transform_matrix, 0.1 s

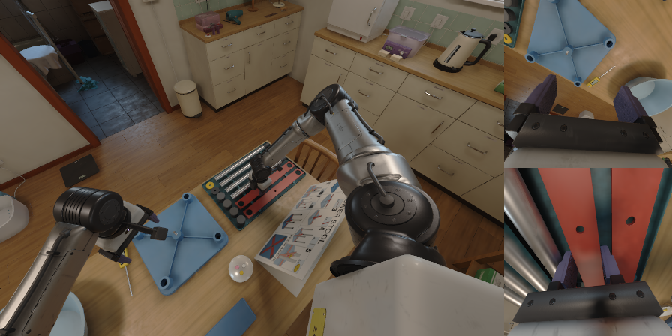R 324 -488 23, 0 0 -100, -90 44 0, 39. L 508 -88 309, 0 0 -100, 0 100 0, 94. Base. Camera 188 -67 808, 22 -54 -81, -92 -38 0
right matrix: -0.442 -0.897 0.000 0.324 -0.897 0.442 0.001 -0.488 -0.001 0.001 -1.000 0.023; gripper: 0.039
left matrix: -1.000 0.000 0.000 0.508 0.000 1.000 0.000 -0.088 0.000 0.000 -1.000 0.309; gripper: 0.094
base: 0.000 0.000 0.000

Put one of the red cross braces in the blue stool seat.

right matrix: -0.442 -0.897 0.000 0.324 -0.897 0.442 0.001 -0.488 -0.001 0.001 -1.000 0.031; gripper: 0.028
left matrix: -1.000 0.000 0.000 0.506 0.000 1.000 0.000 -0.080 0.000 0.000 -1.000 0.309
